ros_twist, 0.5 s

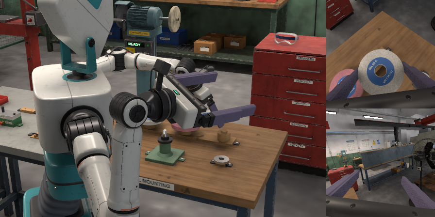R 354 -433 504, 95 29 -7, 26 -92 -28, 128. L 607 281 121, 46 10 -88, 20 -98 0, 125. Base. Camera -67 -1345 864, 26 89 -37, 96 -28 -1

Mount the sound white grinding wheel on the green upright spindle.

right_twist: {linear: {x: 0.000, y: 0.000, z: 0.000}, angular: {x: 0.00, y: 0.00, z: 0.00}}
right_gripper: {position: 0.128}
left_twist: {linear: {x: -0.207, y: -0.041, z: 0.030}, angular: {x: 0.00, y: 0.00, z: 0.30}}
left_gripper: {position: 0.113}
cmd_vel: {linear: {x: 0.000, y: 0.000}, angular: {z: 0.000}}
